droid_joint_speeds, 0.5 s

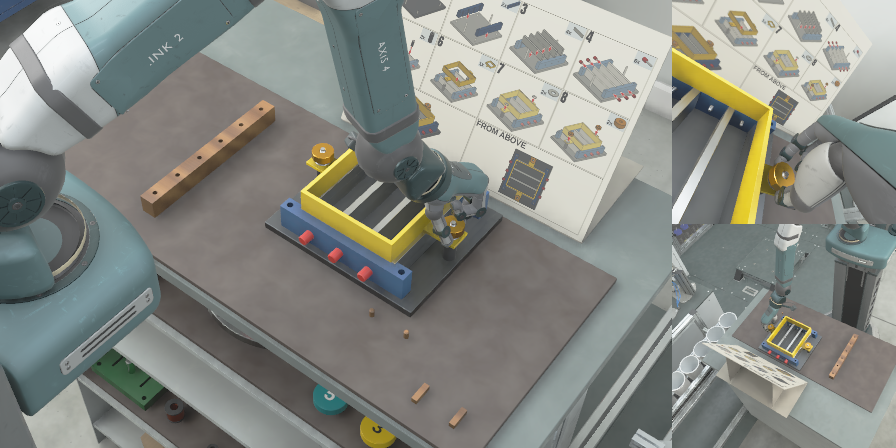R joints 21 54 114 -26 -1, 550 -174 79, 0 -1 -100, 93 -36 1, 9, tips 0 30 123, 20 64 126, 7 44 71. Torso joints 836. Base. Camera -243 -624 1079, 52 42 -74, 63 -78 0

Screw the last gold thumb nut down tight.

[0.00, 0.00, -0.01, 0.00, 0.00, 0.79, -0.006, -0.048, 0.007, -0.007, 0.045, 0.010, 0.000, 0.000, 0.000, 0.000, 0.000, 0.000, 0.000]
